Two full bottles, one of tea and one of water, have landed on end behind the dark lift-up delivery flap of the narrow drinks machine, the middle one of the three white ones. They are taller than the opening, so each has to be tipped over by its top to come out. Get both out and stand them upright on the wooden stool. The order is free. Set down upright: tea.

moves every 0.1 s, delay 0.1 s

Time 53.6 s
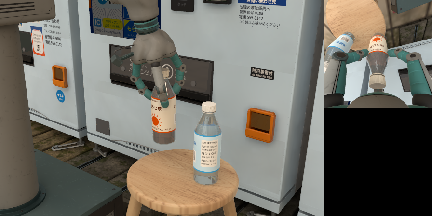C520 R499583489520597513494488599060t500460678i533521678m467519678e453412494

R500512469498504501500
R500513479499503500500
R500513487
R500510493
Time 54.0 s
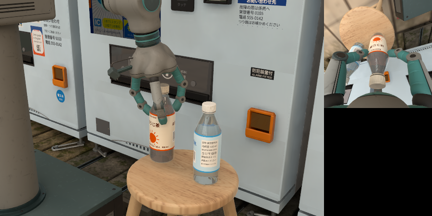C520 R499590477518598510499490599060t500460678i533521678m467519678e456417485

R500504497
hold
hold
hold
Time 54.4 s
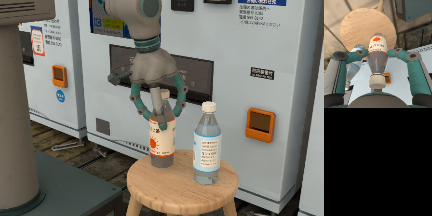C520 R499592475518598510499490600060t500460678i533521678m467519678e457420485

R500499500
R500501500499500501500
R500502500
R501502500500500502500
R501502500
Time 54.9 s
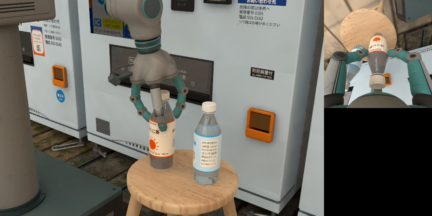C520 R499593475517598509499491600060t500460678i533521678m466519678e458420485

R500502500
R499502500
R500503500
R500503500
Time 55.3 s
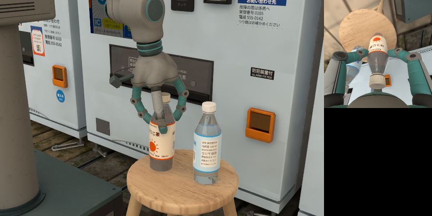C520 R499595475516598509499491600060t500460678i533521678m466519678e459422484

R500503500i466480480m533481480
R500498500
hold
hold
